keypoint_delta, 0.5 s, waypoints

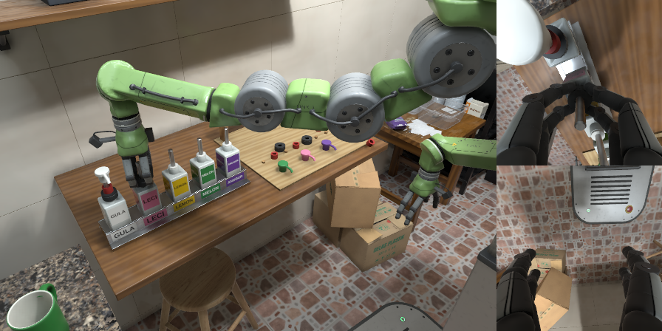R 552 871 928, 0 100 0, -85 0 -53, 126, tips 18 -74 147, 18 74 147, -18 74 147, -18 -74 147. L -280 538 711, 0 100 -1, -21 1 98, 11, tips 19 14 145, 18 -13 144, -18 -12 144, -18 13 145. Base. Camera 1584, -2 58 81, 100 3 0

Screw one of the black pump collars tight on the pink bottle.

R501500500499500500499500500 L500499499512501491489501513t499483492i500525487m500525487r500474486 B500500500
